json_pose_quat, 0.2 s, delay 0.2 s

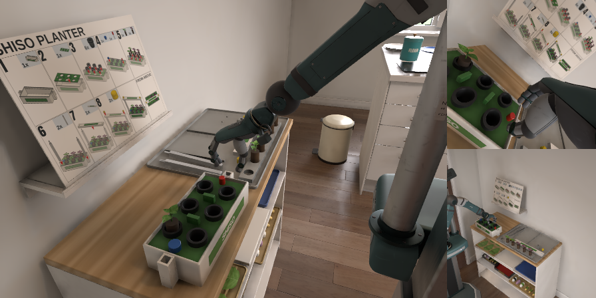R 40 559 1009, 0 9 -100, -1 100 9, 45, tips 15 17 124, 21 77 125, 4 77 125. Base. Camera -546 277 1438, 77 39 -51, 43 -90 -4
{"arm": {"position": [0.040, 0.559, 1.009], "rotation": [0.002, -0.007, 0.999, 0.045], "gripper": 0.045, "thumb": [0.015, 0.017, 0.124], "index": [0.021, 0.077, 0.125], "middle": [0.004, 0.077, 0.125]}, "base": [0.000, 0.000, 0.000]}

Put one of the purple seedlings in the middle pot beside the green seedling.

{"arm": {"rotation": [0.001, -0.007, 0.999, 0.045]}, "base": [0.125, 0.001, 0.021]}
